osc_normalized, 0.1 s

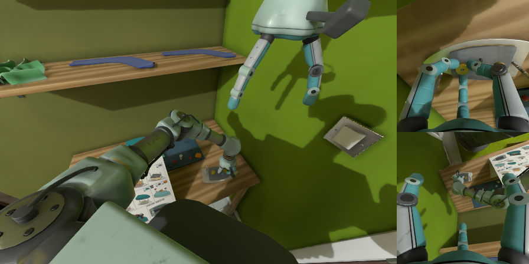R 381 24 619, 0 0 -100, 0 100 0, 142, tips 0 -82 147, 71 41 147, -71 41 147. L 524 61 36, 0 0 -100, -87 49 0, 19, tips 0 16 145, 15 -8 145, -17 -9 145. Base. Camera 99 35 745, 65 30 -70, 42 -91 0

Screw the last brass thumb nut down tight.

[0.000, 0.000, 0.000, 0.000, 0.000, 0.000, -1.00, 0.000, 0.000, 0.000, 0.000, 0.000, 0.000, 0.000, 0.000, 0.000, 0.000, 0.000, 0.000, 0.000, 0.000, -0.149, 0.95, 0.000, -0.007, -0.007, -0.013, 0.006, -0.006, 0.012, 0.006, -0.006, 0.000, 0.000, 0.000]
